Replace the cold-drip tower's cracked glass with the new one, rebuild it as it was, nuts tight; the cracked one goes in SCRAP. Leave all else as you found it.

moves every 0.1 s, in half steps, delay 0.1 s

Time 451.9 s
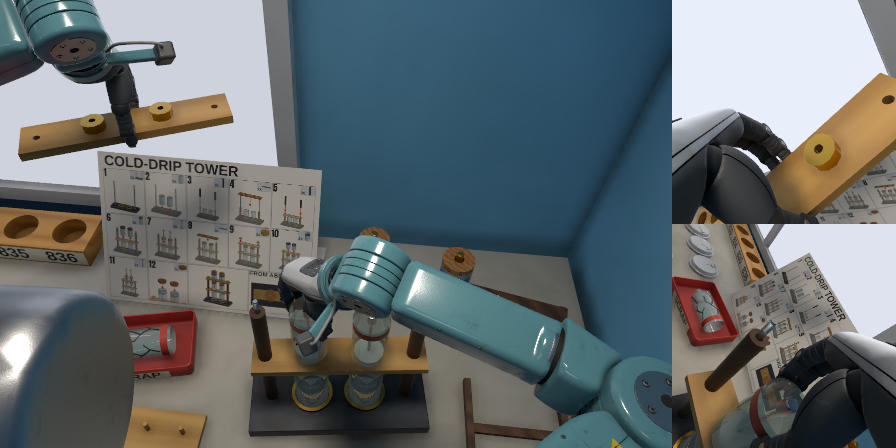C547 R491660355500600501441499581046t515514624i524575625m506575625e570621302 L431609398500600500531500405053t515487624i524419625m506419625e375579344

R500522498
R500516500t501515498i499492499m500493498
R500510500500498500500t500505500i500497500m500498500
R500502500500496500500t500499500i500501500m500501500
Rt500499500i500501500m500501500
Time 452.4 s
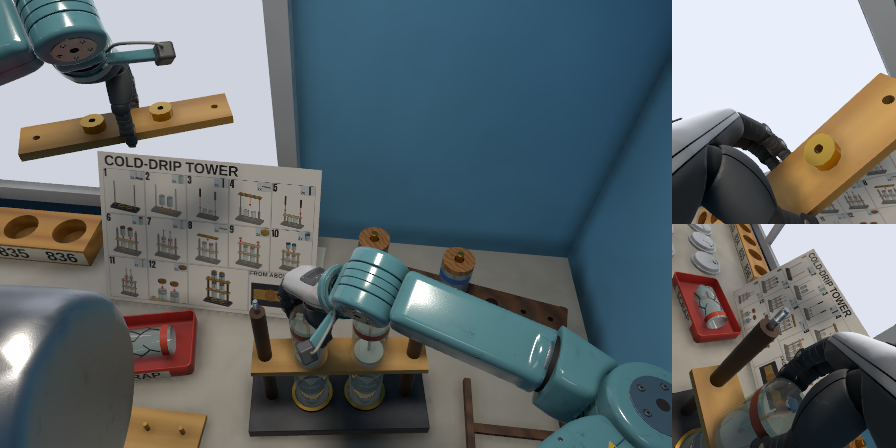C547 R491665355500600501440499580047t515513624i525576625m506576625e570623301 L431609398500600500531500405053t515487624i524419625m506419625e375579344

R502496500500498500500t500499500i500502500m500502500
R502476500500498500500t500498500i500502500m500502500
R502454502t500498500i500503500m500503500 L504500498
R512442509500496500500t500494500i500508500m500508500 L523508485500502500500
R529442521500490500500t500499500i499504500m500504500 L545518472500506500500
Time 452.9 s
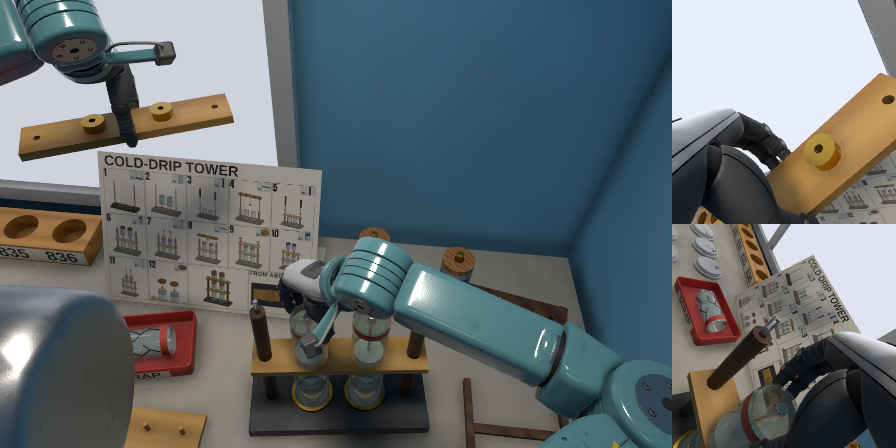C547 R492660355500600501439499579053t515511624i525579625m506579625e571621301 L431609398500600500532500405053t515487624i524419625m506419625e375579344

R552458538500482500500i499503500m500503500 L564526461500508500500
R568476549500476500500t500504500i499498500m500498500 L574532455500510500500
R577488557500474500500t500504500 L578534452500510500500
R579492558500472498500t501509500i500495500m500495499 L578532452500510500500e550504504
R579494560500472498500t500504500m500497500 L576532453500510498500e552502502
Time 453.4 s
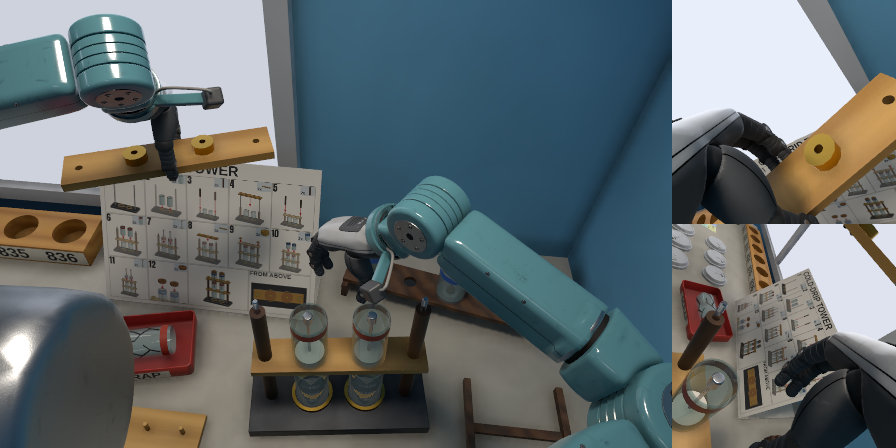C547 R505650365499600501426499568057t515511624i524582625m506582626e572617299 L448616388500600500525500403053t515487624i524419625m506419625e384581346

R579494558500472498500t500504500m500497500 L576532455500508498500e556504499
R581494558500472498500t500501500i500498500 L576534455500508500500
R581492560502474498500t500502500 L576532453500510500500
R577494559502474498500t500508499i500495499m500496499 L576532453500510498500
R570494553500476498500t500504500i500495500m500495500 L576532453500510498500
